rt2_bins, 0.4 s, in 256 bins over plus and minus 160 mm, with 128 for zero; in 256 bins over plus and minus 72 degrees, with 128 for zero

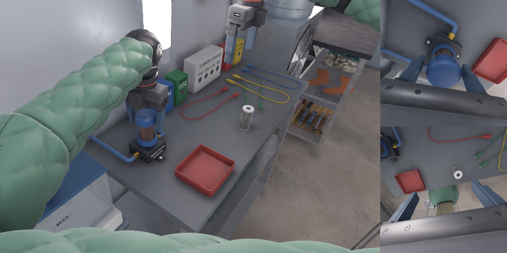R 625 -144 279, 0 0 -100, 0 -100 0, 110. L 755 89 110, 0 0 -100, -97 -23 0, 76. Base. Camera 355 485 562, 42 -65 -64, -81 -58 6

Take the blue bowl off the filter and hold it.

0 128 128 128 128 128 128 0 128 128 127 128 128 45 80 128 128 128
